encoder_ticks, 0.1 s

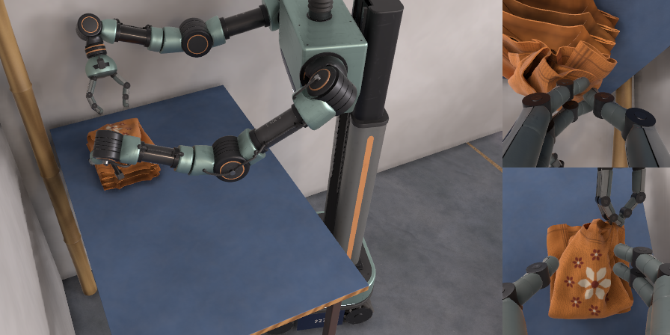R joints 71 -6 38 40 -112 3, 651 -38 211, -18 61 -77, 96 29 0, 59, tips 0 -39 145, 12 38 147, -12 38 147. L joints 48 0 63 42 -95 -145, 683 84 118, 19 -66 -72, 92 39 -11, 0, tips 0 5 145, 12 -5 148, -12 3 144. Torso joints 647. Base. Camera 437 1337 1201, -11 -72 -68, -99 15 0
2856,1985,2479,2503,776,2084,59,0,-39,145,12,38,147,-12,38,147,2598,2049,2761,2523,971,398,0,0,5,145,12,-5,148,-12,3,144,647,0,0,2048

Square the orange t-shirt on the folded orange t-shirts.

2856,1985,2479,2503,776,2084,60,0,-39,145,12,38,147,-12,38,147,2609,2051,2747,2518,984,391,0,0,-24,125,12,22,133,-12,19,133,647,0,0,2048
